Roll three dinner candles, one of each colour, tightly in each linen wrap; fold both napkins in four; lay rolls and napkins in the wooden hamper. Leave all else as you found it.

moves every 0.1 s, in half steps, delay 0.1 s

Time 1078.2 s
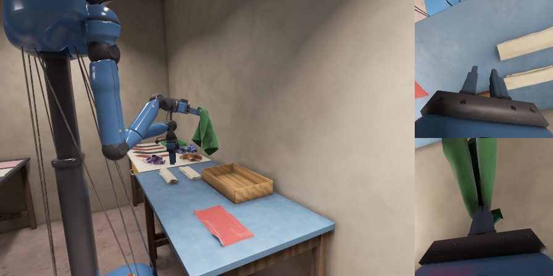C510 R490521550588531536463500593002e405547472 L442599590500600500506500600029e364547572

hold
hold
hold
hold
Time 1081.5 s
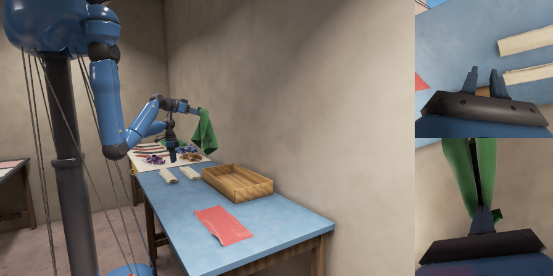C510 R490521550588531536463500593002e405547472 L443594591509600499502501600034e362547571

L519450510495490468503
L521446511495488468500
L521446511495488468500
L521444510493488469500
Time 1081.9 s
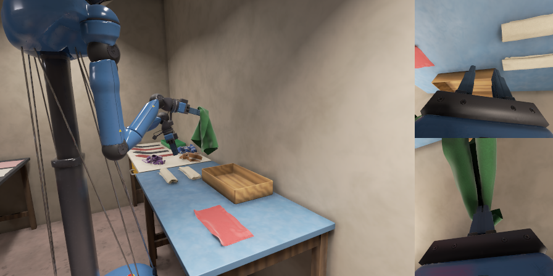C510 R490521550588531536463500593002e405547472 L448583594531595497494505600038e357547569

L520440508487490472505
L519436504480492476500
L519434502475494479500
L520432497473496482500
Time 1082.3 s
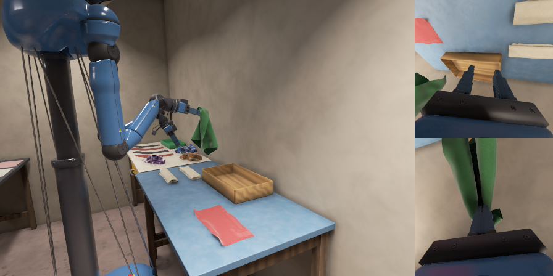C510 R490521550588531536463500593002e405547472 L451571595548587491490516598043e355546567

L522430497471498482505
L519430495469498483500
L519428495468496485500
L519432494468498487500
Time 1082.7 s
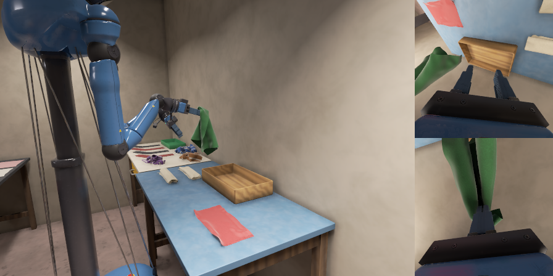C510 R490521550588531536463500593002e405547472 L456554594561574472491542591048e361547569

L519436494469498489504
L517442492468498493500
L518448488466498496500
L517452486465498500500
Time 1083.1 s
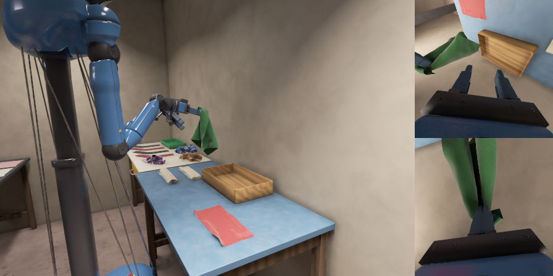C510 R490521550588531536463500593002e405547472 L460540593567561457493563577052e368547574

L517454486464498502503
L515454484464500504500
L515454484466500504500
L515454486466500504500
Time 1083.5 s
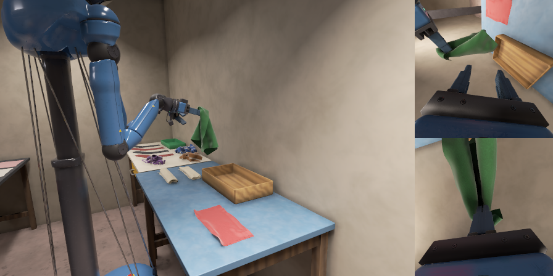C510 R490521550588531536463500593002e405547472 L464530589566548443491581558055e373546579

L517454486464500502503
L517454486464498502500
L515454486466498504500
L513458487470500503500
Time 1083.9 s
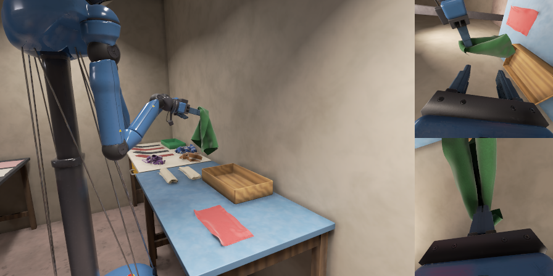C510 R490521550588531536463500593002e405547472 L467521586566535433488592537058e378545583

L512464489474500502500
L509474494482498500500
L505484497488498501503
L501492498
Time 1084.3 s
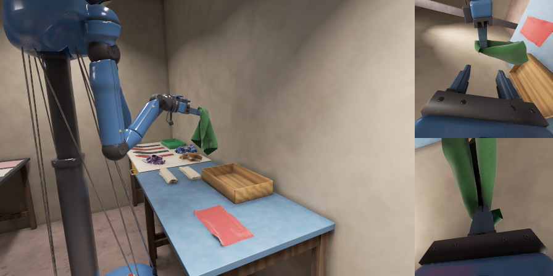C510 R490521550588531536463500593002e405547472 L470513584566522428486598517058e380545585

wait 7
L498500500
hold
hold
hold
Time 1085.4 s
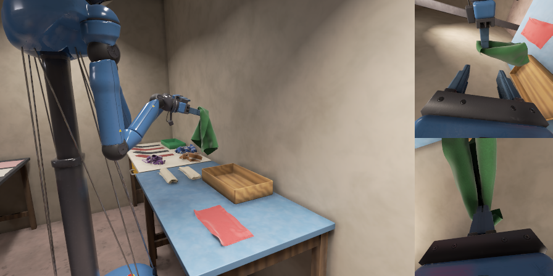C510 R490521550588531536463500593002e405547472 L470513584565521427486598516061e380545585

L503500495500500500497
L508500490500500500495
L516502480
L522504472
L525506467
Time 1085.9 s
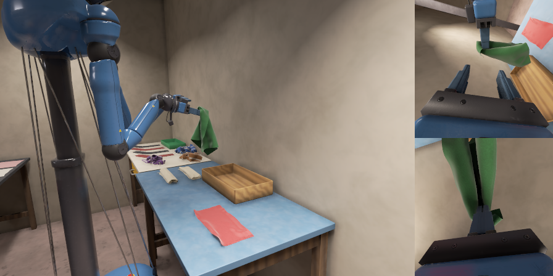C510 R490521550588531536463500593002e405547472 L472513582565521427486598516061e380545584

L525504467500500498494
L525504465
L527506465500500500496
L527506467
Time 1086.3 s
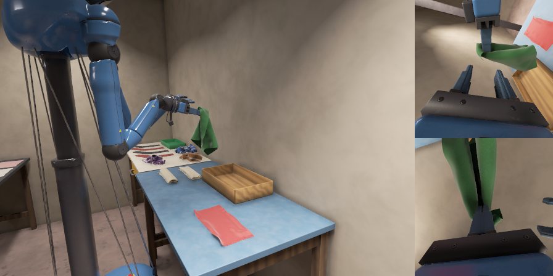C510 R490521550588531536463500593002e405547472 L477514575565521427486598516050e381545582

L527504467500500500496
L525504465
L527504467
L527506467
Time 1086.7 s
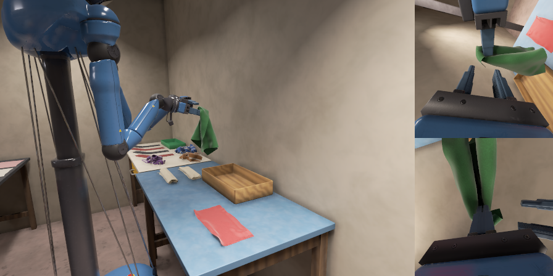C510 R490521550588531536463500593002e405547472 L484516567565521427486598516042e383544581

L527508467
L526506469
L523506474
L516506482
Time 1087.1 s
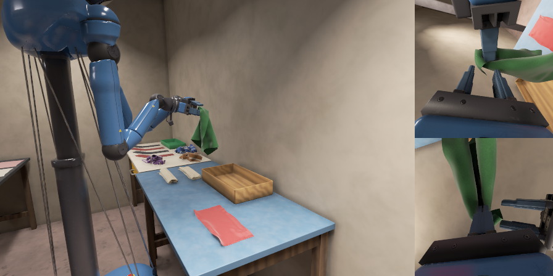C510 R490521550588531536463500593002e405547472 L490517560565521427486598516042e386544579

L511504487
hold
hold
hold
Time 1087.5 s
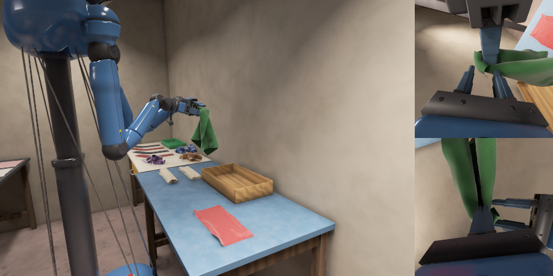C510 R490521550588531536463500593002e405547472 L493518557565521427486598516042e387544579

hold
hold
hold
L501498498500500500494
hold
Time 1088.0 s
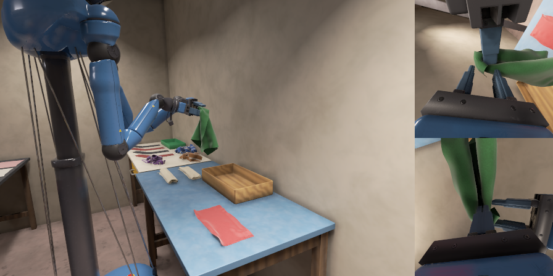C510 R490521550588531536463500593002e405547472 L493518557565521427486598516042e387544579

L501496498
hold
L501496498500500500494
L501496498
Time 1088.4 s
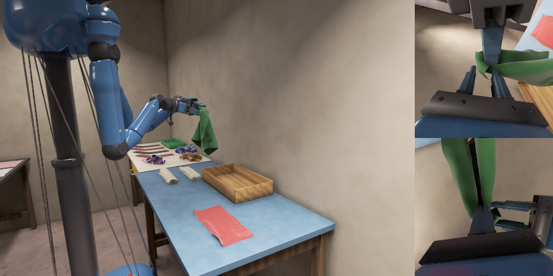C510 R490521550588531536463500593002e405547472 L493518556565521427486598516030e387544579

L502496500500500500494
L500496500
L500498500500500500494
hold
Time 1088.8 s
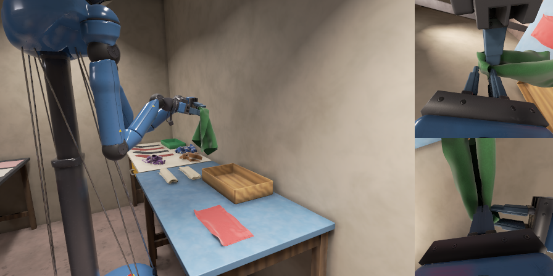C510 R490521550588531536463500593002e405547472 L493517556565521427486598516018e388543579

L500498500500500500494
hold
L500500498500500500496
hold
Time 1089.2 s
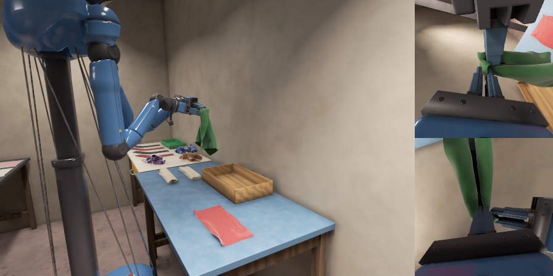C510 R490521550588531536463500593002e405547472 L493517556565521427486598516007e388543579

L500500500500500500497
hold
hold
hold
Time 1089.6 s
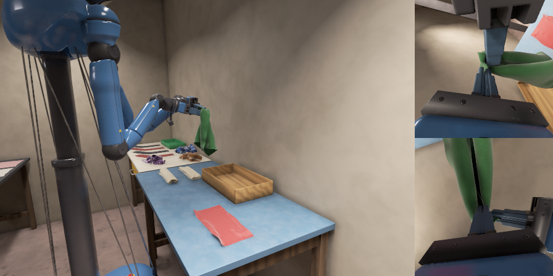C510 R490521550588531536463500593002e405547472 L493517556565521427486598515002e388543579

L500500500500500500497
hold
hold
L498500499500500500504
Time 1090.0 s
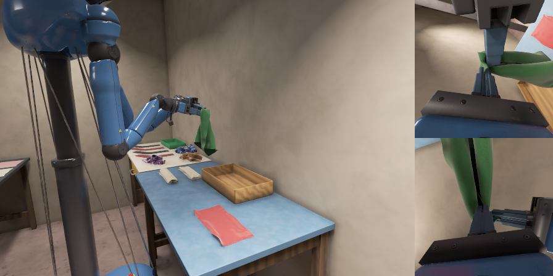C510 R490521550588531536463500593002e405547472 L493517556565521427486598515002e388543579

hold
L500500500
hold
hold
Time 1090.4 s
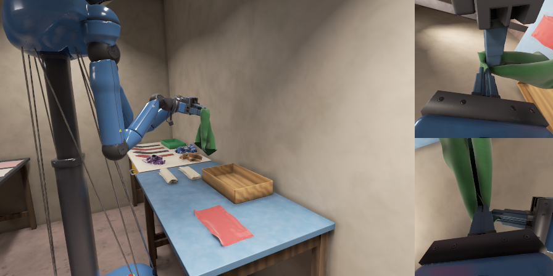C510 R490521550588531536463500593002e405547472 L493517556565520427486598515002e388543579

hold
hold
hold
hold
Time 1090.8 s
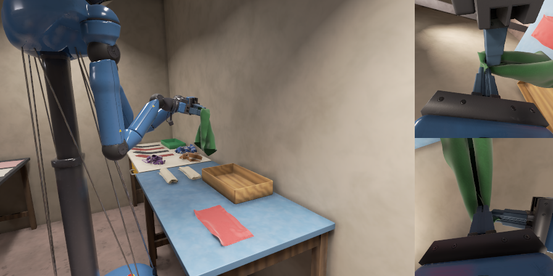C510 R490521550588531536463500593002e405547472 L493517556565520427486598515002e388543579

hold
L499498502
L496496507
L496496511
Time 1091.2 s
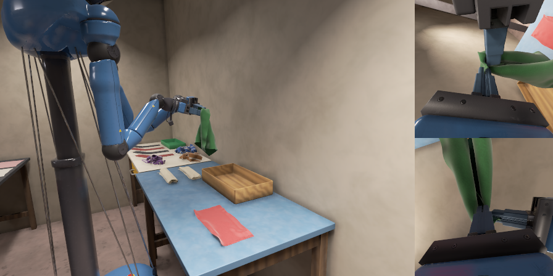C510 R490521550588531536463500593002e405547472 L493516556565521427486598515002e388543579

L496496511
L496496511
L496496511
L496494511
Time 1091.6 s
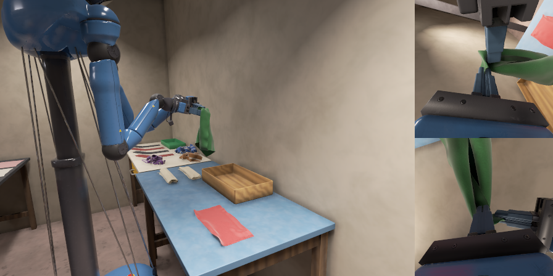C510 R490521551588531536462500593002e405547472 L492516559565521427486598515002e388543580

L497494513
L497494513
L494494512
L494496510
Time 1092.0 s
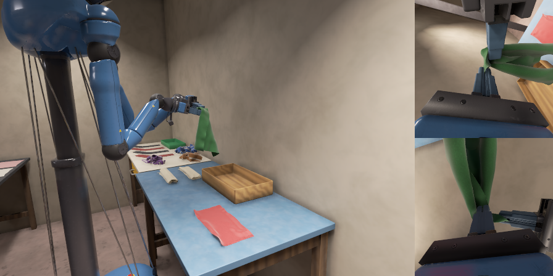C510 R490521550588531536462500593002e405547472 L492514561565521427486598515002e389543580

L496496509
L496496511
L497494513
L497494513
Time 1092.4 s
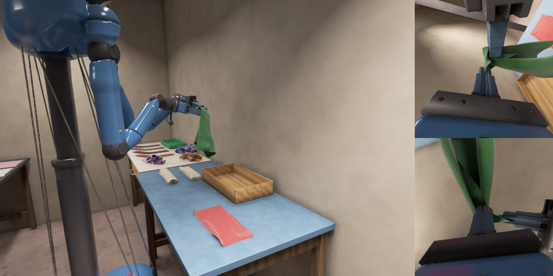C510 R490521551588531536462500593002e405547472 L491514563565521427486598515002e389543581

L497494513
R500500500500500500500 L501500498
R500500498 L503502495
hold
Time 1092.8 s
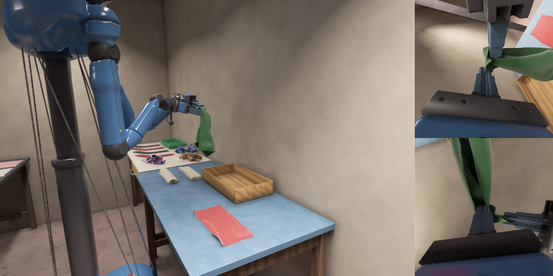C510 R490521551588531536462500593002e405547472 L491513563565521427486598515002e389543581

hold
hold
hold
hold
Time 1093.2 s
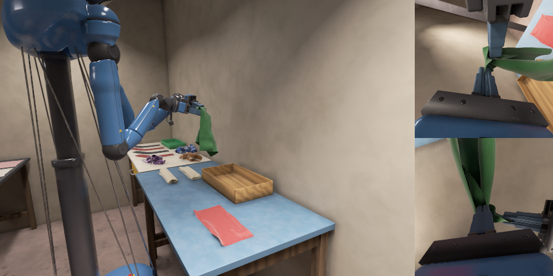C510 R490521551588531536462500593002e405547472 L491513563565521427486598515002e389543581

hold
hold
hold
hold
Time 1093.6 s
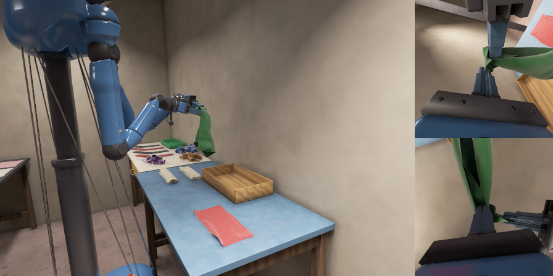C510 R490521551588531536462500593002e405547472 L491514563565521427486598515002e389543581

hold
hold
hold
hold
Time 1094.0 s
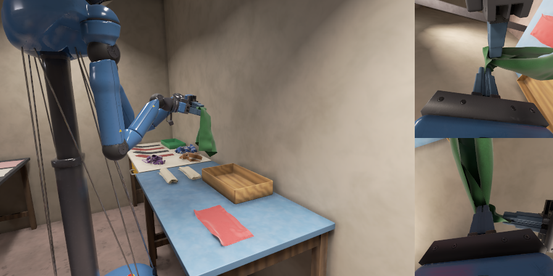C510 R490521551588531536462500593002e405547472 L491514563565521427486598515002e389543581

hold
hold
hold
hold
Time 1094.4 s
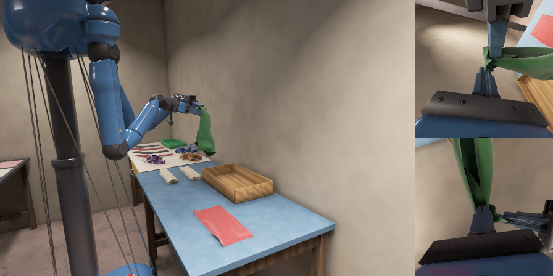C510 R490521551588531536462500593002e405547472 L491514563565521427486598515002e389543581

hold
hold
R500500498500500500509
hold
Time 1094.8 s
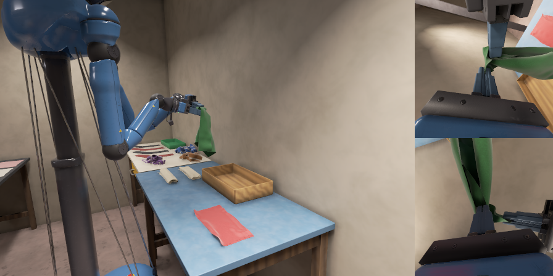C510 R490521551588531536462500592002e405547472 L491514563565521427486598515002e389543581

hold
hold
hold
hold
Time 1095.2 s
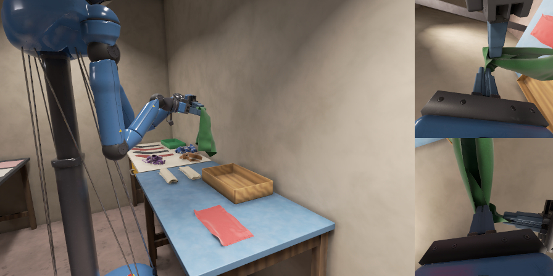C510 R490521551588531536462500592002e405547472 L491514563565521427486598515002e389543581

hold
hold
hold
hold
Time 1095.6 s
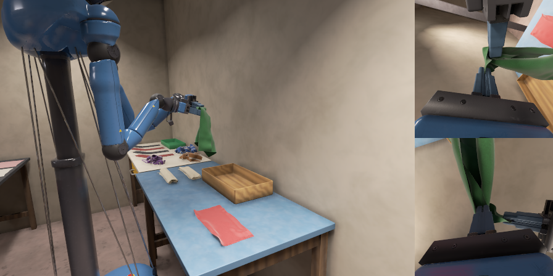C510 R490521551588531536462500592002e405547472 L491514563565521427486598515002e389543581

hold
L502500501
L504498501
L508498498
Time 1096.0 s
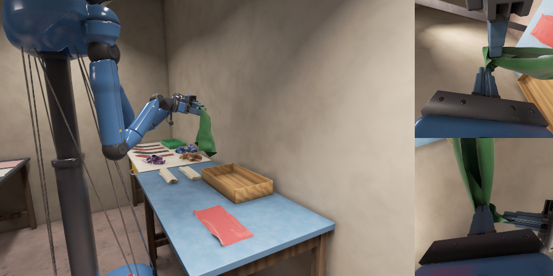C510 R490521551588531536462500592002e405547472 L491514563565521427486598515002e389543581

L510498498
L510496500
L510496500
L512496497
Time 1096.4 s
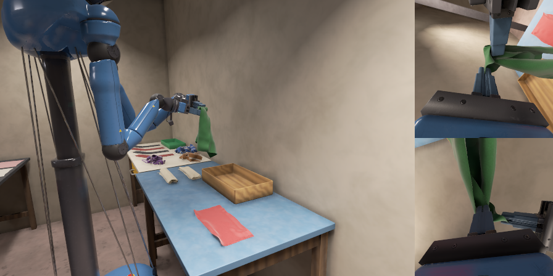C510 R490521551588531536462500592002e405547472 L493513563565521427486598515002e391542582

L512496497
L510496500
L510496500
L510496500
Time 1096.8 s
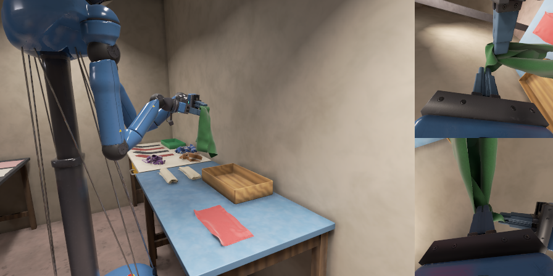C510 R490521551588531536462500592002e405547472 L496512563565521427486598515002e393542582

L510498500
L510498498
L510496498
L511496502
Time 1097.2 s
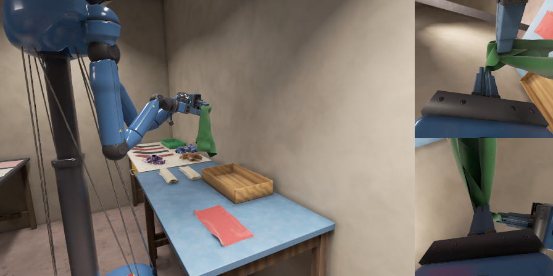C510 R490521551588531536462500592002e405547472 L498512562565521427486598515002e395541582

L511494504
L509494504
L509496504
L510496506
